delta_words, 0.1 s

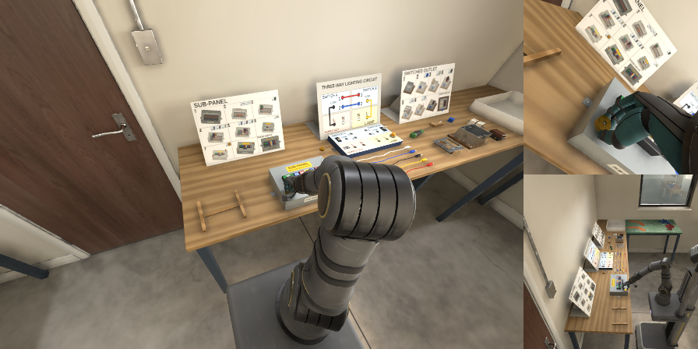R 109 604 453, 0 100 0, -23 0 97, 13, tips 12 26 104, 20 56 105, 5 48 103. Base. Camera 681, 0 74 68, 100 0 0

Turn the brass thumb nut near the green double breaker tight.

R left 4 near 1 tipaway 0 close 13t504506498i499495499m499498500 B500500500
